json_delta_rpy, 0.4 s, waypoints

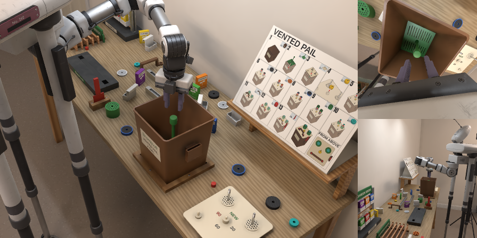R 333 -428 268, -1 -1 -100, 15 -99 0, 36. Base. Camera -590 -943 1117, 67 36 -65, 48 -88 1

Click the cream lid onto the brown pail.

{"arm": {"position": {"x": -0.2, "y": 0.1, "z": -0.6}, "rotation": {"roll": 0.2, "pitch": -0.4, "yaw": 0.0}}, "base": {"forward": -5.0, "left": -11.5, "turn_left": 0.0}}
